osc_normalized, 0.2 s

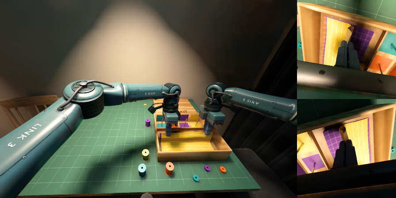R 446 -290 874, -20 -1 -98, -98 -1 20, 2. L 443 -101 873, -21 0 -98, 98 0 -21, 2. Base. Head -1 31. Camera 119 -1 1260, 86 -1 -52, -2 -100 0

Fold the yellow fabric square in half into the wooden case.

[0.089, -0.001, -0.095, 0.008, 0.054, -0.010, 1.00, 0.089, 0.003, -0.091, 0.002, 0.049, 0.010, 1.00, 0.000, 0.000, 0.000, 0.000, 0.000]
